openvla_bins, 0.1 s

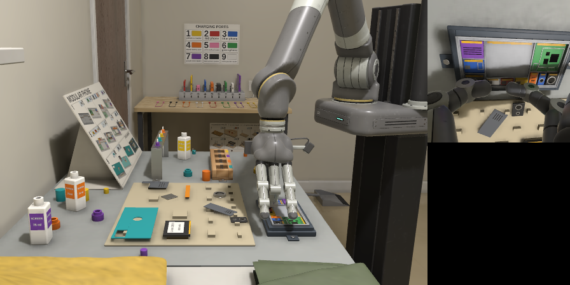R 136 147 1043, -1 99 14, 3 14 -99, 21, tips 0 -23 158, 30 124 158, 0 21 160, -30 124 157. Camera 407, 2 -97 -23

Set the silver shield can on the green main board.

128 124 127 128 128 128 36 128 128 128 128 128 128 128 128 128 128 128 128
